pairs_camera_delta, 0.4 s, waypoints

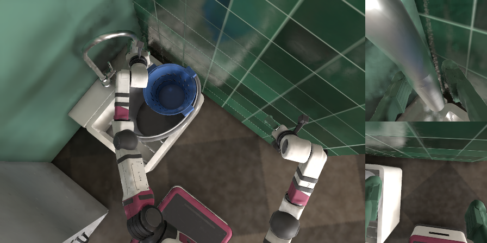R 333 35 1120, 7 -21 98, 65 75 11, 100. L -187 -325 1326, -13 -79 60, 99 -14 2, 40. Camera 1917, 1 -13 -99

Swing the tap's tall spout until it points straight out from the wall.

R: position x=+0 y=+0 z=+0 | L: position x=+0 y=+0 z=+0 grip=-24
